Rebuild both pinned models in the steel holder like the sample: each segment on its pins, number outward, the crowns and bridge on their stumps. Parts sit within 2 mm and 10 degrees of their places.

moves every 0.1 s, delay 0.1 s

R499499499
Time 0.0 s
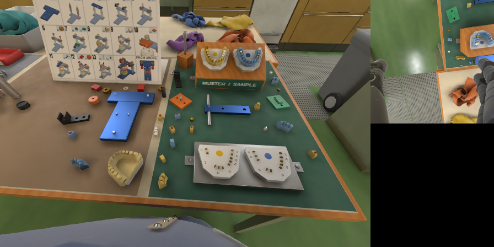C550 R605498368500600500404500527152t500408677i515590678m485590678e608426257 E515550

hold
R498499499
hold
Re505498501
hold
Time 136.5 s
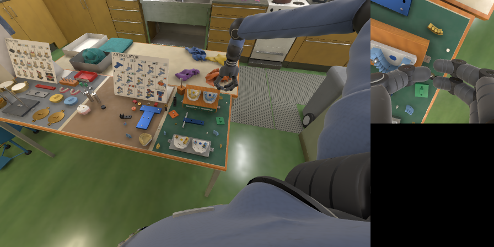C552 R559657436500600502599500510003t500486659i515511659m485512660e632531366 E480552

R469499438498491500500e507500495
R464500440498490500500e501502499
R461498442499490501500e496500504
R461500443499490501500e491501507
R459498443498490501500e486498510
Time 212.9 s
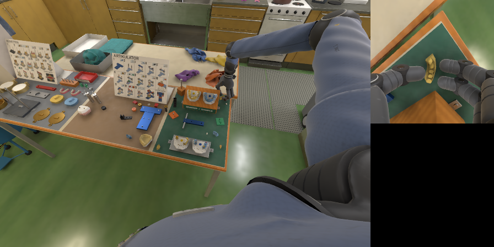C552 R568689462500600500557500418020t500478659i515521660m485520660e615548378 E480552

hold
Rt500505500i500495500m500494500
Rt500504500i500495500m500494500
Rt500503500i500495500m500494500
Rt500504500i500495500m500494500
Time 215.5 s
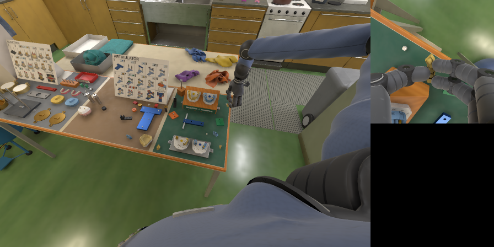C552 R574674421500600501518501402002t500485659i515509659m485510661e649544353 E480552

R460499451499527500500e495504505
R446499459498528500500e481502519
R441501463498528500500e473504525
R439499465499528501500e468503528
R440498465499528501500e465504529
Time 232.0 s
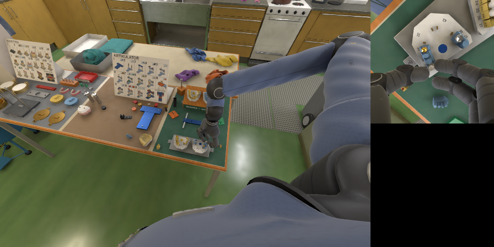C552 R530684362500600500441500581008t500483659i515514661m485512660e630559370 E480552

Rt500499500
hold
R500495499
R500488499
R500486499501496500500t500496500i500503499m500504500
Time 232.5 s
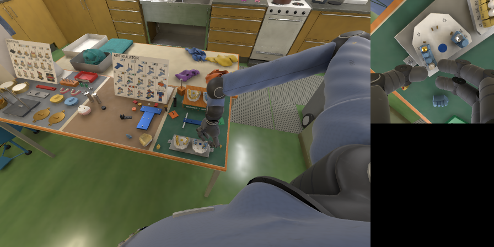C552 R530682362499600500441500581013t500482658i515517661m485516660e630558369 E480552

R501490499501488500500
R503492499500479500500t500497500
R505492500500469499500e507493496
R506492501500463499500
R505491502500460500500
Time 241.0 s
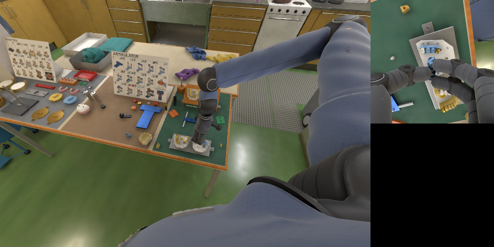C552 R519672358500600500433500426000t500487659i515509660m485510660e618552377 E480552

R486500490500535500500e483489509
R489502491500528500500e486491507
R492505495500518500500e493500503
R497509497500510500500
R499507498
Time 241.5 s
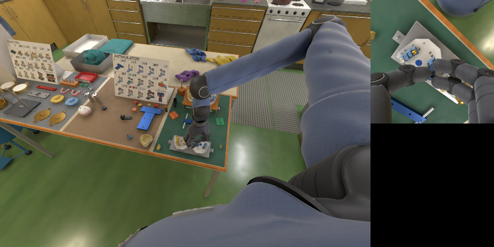C552 R515679355500600500407500463000t500487659i515509660m485510660e610555381 E480552

hold
hold
hold
hold
hold
R500503499500502500500
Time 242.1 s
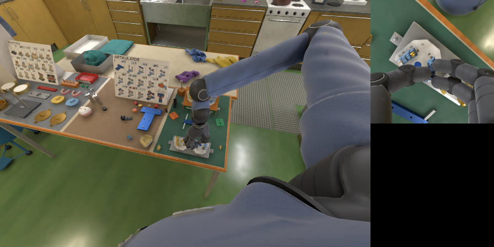C552 R514680355500600500407500463000t500487659i515509660m485510660e610556381 E480552

R500508499500502501500
R499510499500501501500
R499508499
R500505499
R500503499
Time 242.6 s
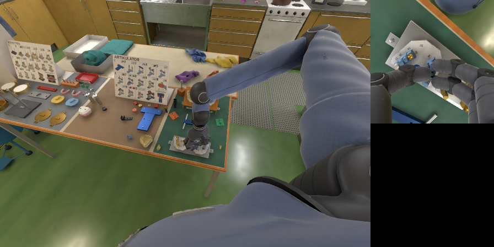C552 R514685355499600500406499465000t500487659i515509660m485510660e611559381 E480552

hold
R499499500
R499500500
hold
hold
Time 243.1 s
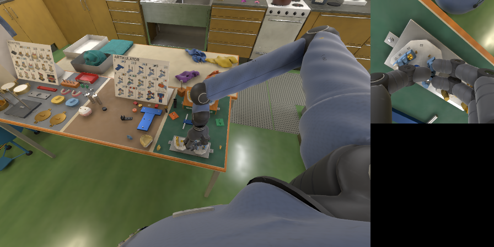C552 R514686356499600500406499465000t500487659i515509660m485510660e611560381 E480552

hold
R500499498
hold
R499500498
R499500499
R499501499
R499502499
hold
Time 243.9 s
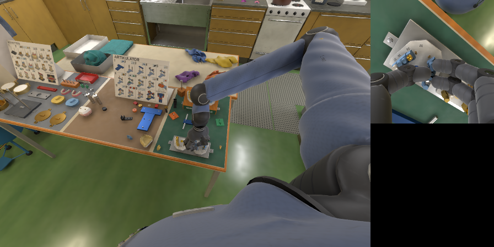C552 R514687356499600500406499465000t500487659i515509660m485510660e611560381 E480552

hold
Rt500503499m500497499
Rt500501500i500499500m500499500
Rt500499500i500501500m500501500
R500500499t500497500i500502500m500502500
Rt500496500i500504500m500504500
Rt500495500i500505500m500505500
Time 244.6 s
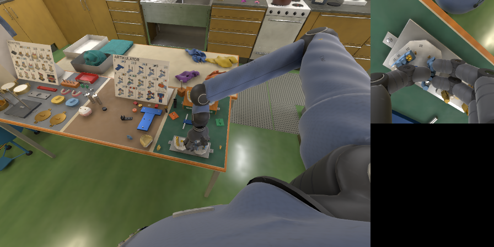C552 R514687356499600500406499465004t500485659i515511660m485511660e611561381 E480552

Ri500506500m500506500
hold
hold
hold
R499497499
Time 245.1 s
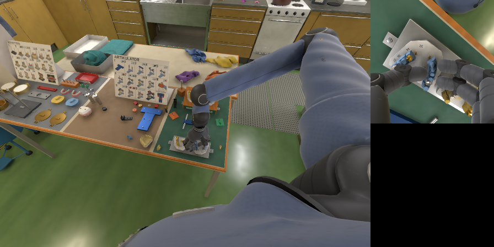C552 R514687356499600500406499465014t500481659i515517660m485517660e611561381 E480552

R499490499
R497483499500498500500t500497500i500503500m500503500
R490481500500489500500e494487504
R482483502500479499500e484487508
R474486504500469499500
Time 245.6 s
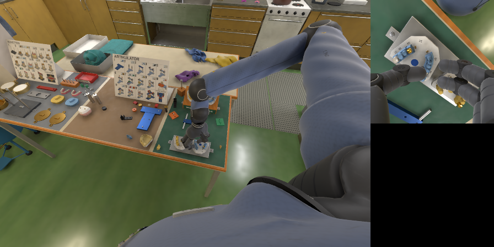C552 R510679356499600500413499450019t500478659i515520660m485520660e607554383 E480552

R467488506500462500500
R466494506501459500500
R465495506501458500500
R465497506501458500500e464490512
R464498507500458501500
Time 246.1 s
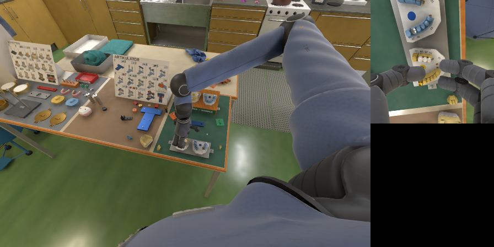C552 R493677360500600500472500404020t500478659i515520660m485520660e587552390 E480552

R463498508500457501500
R463499507501457501500e465495508
R463499507501458501500e463493507
R462499507501458501500e464493505
R462499507501457501500
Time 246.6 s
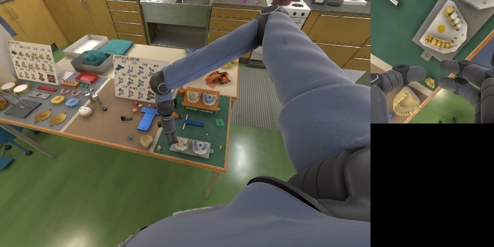C552 R473677365500600499551499414020t500478659i515520660m485520660e566548394 E480552

R462498507501457501500
R461497508501458501500
R461499507501458501500e461491500
R461499506501458501500
R460498506501458501500
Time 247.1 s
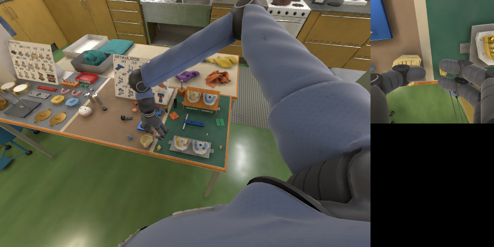C552 R452677370500600500597500477020t500478659i515520660m485520660e544543394 E480552

R461498505501457501500
R460499505501457501500
R460500505501458501500e460490493
R461501504501458501500e459490492
R462503504501459501500e461492491
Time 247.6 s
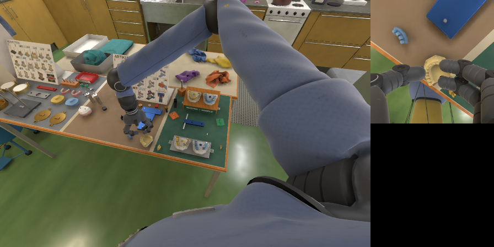C552 R431677373501600500584500555020t500478659i515520660m485520660e522537391 E480552

R464505503500462501500
R473510501500470501500
R482508502501480501500
R492506500501490501500
hold
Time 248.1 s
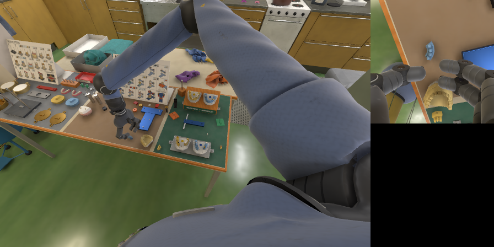C552 R418681375500600500548500587020t500478659i515520660m485520660e508536387 E480552

hold
hold
R494506500500501500500
R490513502500502500500
R489518503
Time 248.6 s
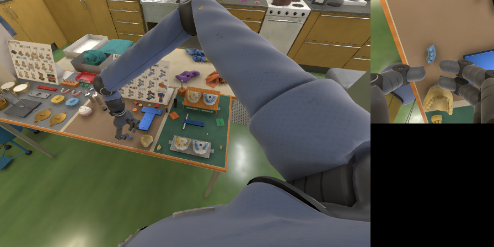C552 R416684375500600500550500587020t500478659i515520660m485520660e506539387 E480552

R491518503500502500500
R495515500
R498510499
R499503499501500500500
R499500499
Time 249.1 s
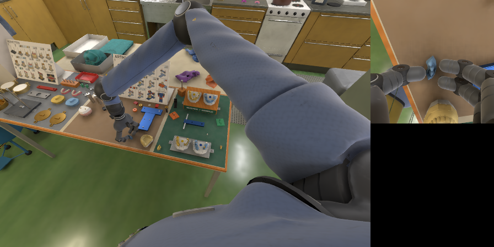C552 R414692376500600500551500586020t500478659i515520660m485520660e503545386 E480552

hold
Rt500506500i500495500m500495500
hold
Rt500506500i500495500m500494500
Rt500504500i500495500m500494500
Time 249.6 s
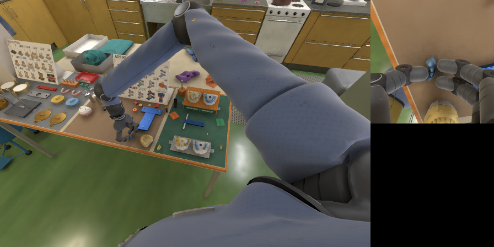C552 R414692376500600500551500586009t500484659i515516660m485516660e503545386 E480552

Rt500503500i500495500m500494500
Rt500503500i500495500m500494500
Rt500504500i500494500m500495500
Rt500504500
Rt500501499i500499499m500499499
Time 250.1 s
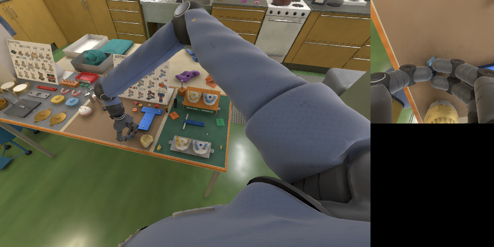C552 R414692376500600500551500586000t500488660i515509661m485509661e503545386 E480552

Rt500501498i500499498m500497498
Rt500503497i500497498m500496497
hold
hold
R502490498500502500500
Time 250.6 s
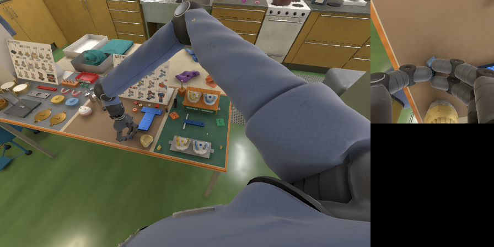C552 R414692376500600500551500586000t500488659i515508660m485508660e503545386 E480552

R507479497500505500500
R520468495500513500500
R533463493500522500500
R544462490499529500500
R552464489499533499500e553484510
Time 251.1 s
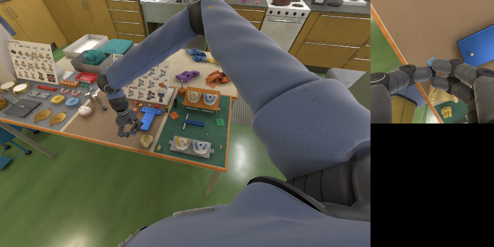C552 R427676374499600500575501566000t500488659i515508660m485508660e521536390 E480552

R556470488499536498500e556487508
R558475486499539499500e558494507
R560483485499540499500e560499505
R561489485498540499500e560503502
R562497484498540498500e561509500
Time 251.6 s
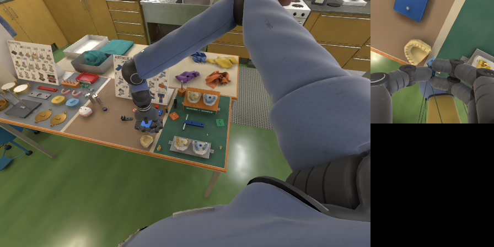C552 R459665367499600501600501500000t500488659i515508660m485508660e553533394 E480552

R561497485499540498500e560507497
R562500483499541498500e560508494
R561500483499541499500e562507491
R561501483499540499500e563507488
R560503483499540499500e562509484
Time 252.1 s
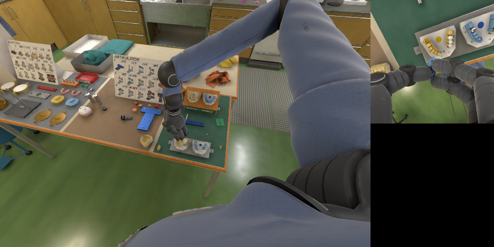C552 R492665359499600501572501430000t500488659i515508660m485508660e586536389 E480552

R558507484499539499500e561512481
R555511485499537499500e558513479
R544517487499530499500e547517481
R532525489499522499500
R519525494500514499500
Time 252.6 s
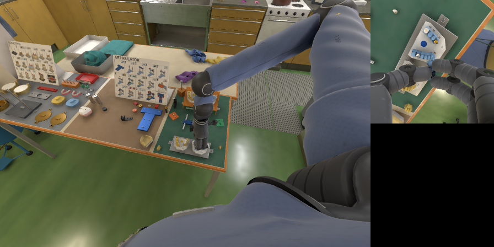C552 R518673352499600500518500402000t500488659i515508660m485508660e612544380 E480552

R509520497500507499500
R502512497
hold
hold
R500498499
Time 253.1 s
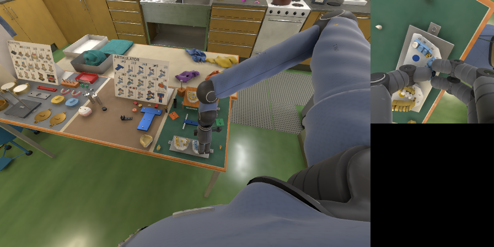C552 R521679351500600500512500401000t500488659i515508660m485508660e614549379 E480552

R500499499
R499500498502499499500
R499502497504498499500
R499506498504499499500
R500508498503500499500
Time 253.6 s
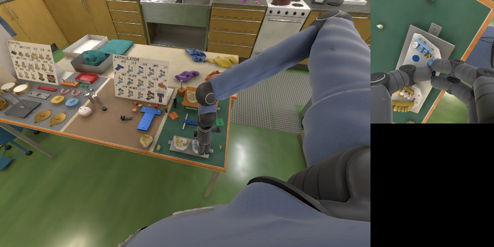C552 R521681351501600504514504401000t500488659i515508660m485508660e611550381 E480552

R500509499
R500509499
R500506499e503503499
R499503500
hold
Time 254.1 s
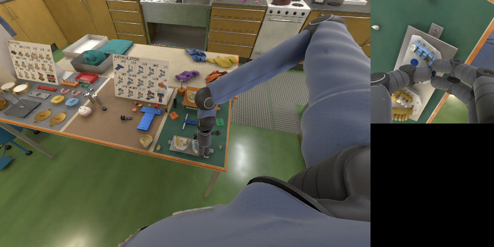C552 R521684351501600505514505401000t500488659i515508660m485508660e610552382 E480552

hold
hold
R499500499
hold
hold
R500499498
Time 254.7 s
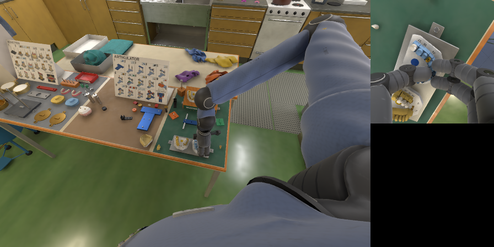C552 R521685351501600505514505401000t500488659i515508660m485508660e610552382 E480552

hold
R500499499
R499500499
R499501499
R499502499
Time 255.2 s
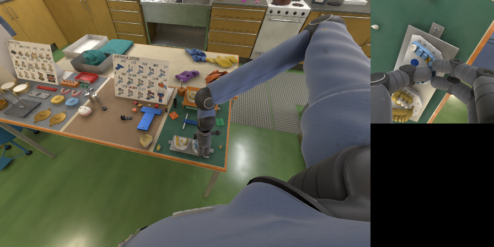C552 R521685351501600505514505401000t500488659i515508660m485508660e610552382 E480552

R500501499
hold
hold
Ri500498499m500498499
Rt500501500i500499500m500499500
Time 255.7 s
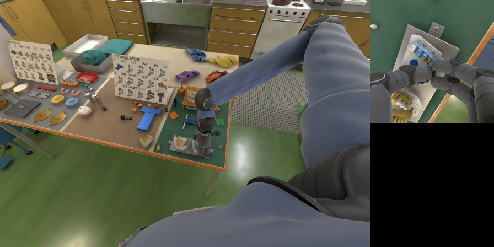C552 R521686351501600505514505401000t500487659i515508660m485508660e610553382 E480552

Rt500499500i500501500m500501500
Rt500497500i500502500m500502500
Rt500496500i500504500m500504500
R499499499t500493500i500509500m500509500
Rt500496500
Ri500505500m500505500
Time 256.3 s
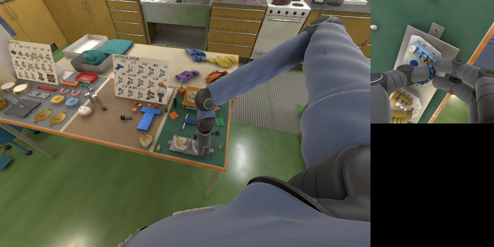C552 R521686351501600505514505401010t500482659i515515660m485514660e610553382 E480552

hold
hold
R499497499
R499491499
R500486498500501500500t500497500i500503500m500503500
R503486498500508500500t500495500i500505500m500505500
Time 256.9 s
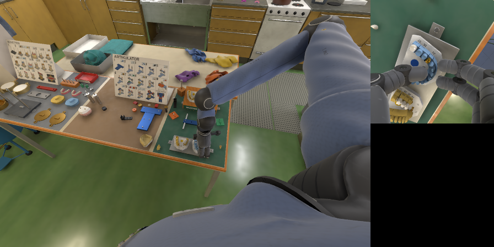C552 R521684352501600505514505401014t500481659i515518660m485517660e610551381 E480552

R506488498499516499500
R509489498499526499500m500503500e510492495
R512490498499534499500e513492493
R514492498498538499500e517495491
R514494498497540499500e521499489
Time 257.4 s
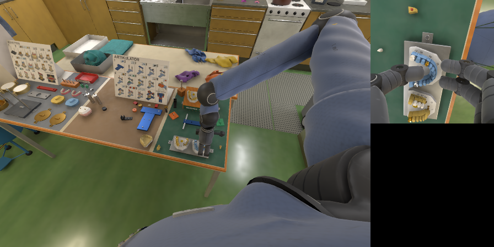C552 R526677351503600503469504405024t500476659i515522661m485523660e616546378 E480552

R513494499498541499500e522499488
R514498498498540499500e523502487
R514499500498540500500e527502484
R514499500498540500500e530504481
R513497501498541501500e531502480
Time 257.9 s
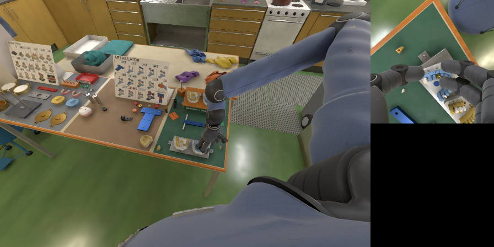C552 R534678351503600496412501453024t500476659i515522661m485523660e628548371 E480552

R513499501499541501500e531503478
R513500500499540501500e532505476
R513498501499540501500e532504475
R514501502499540501500e531505474
R514503502499540502500e532507471
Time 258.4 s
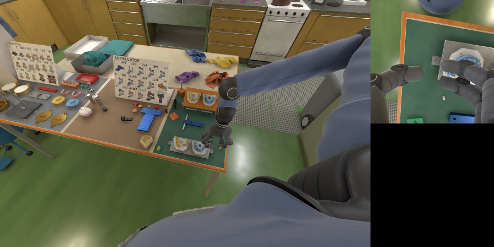C552 R541679352497600494404499528024t500476659i515522661m485523660e643551360 E480552

R514503502500540502500e531506471
R515506502500540501500e528507472
R514509503500539501500e523506476
R513512503501536501500e521507477
R510511501501528501500e518508481
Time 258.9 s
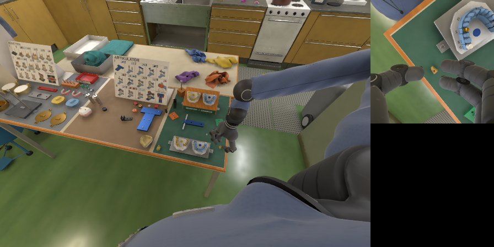C552 R548683354491600498449497586024t500476659i515522661m485523660e655554348 E480552

R508506501501518501500e512503486
R503503500501509501500
hold
R499498498500500500500
hold
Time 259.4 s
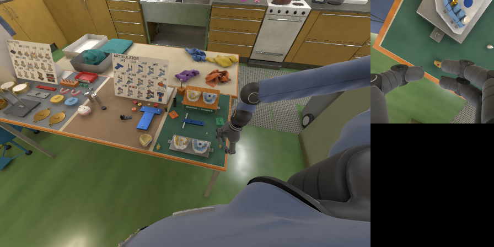C552 R551683355489599502471495596024t500476659i515522661m485523660e658552345 E480552

R499501499
R496507502
R493513504500499500500
R492517505
R492518505e494516505
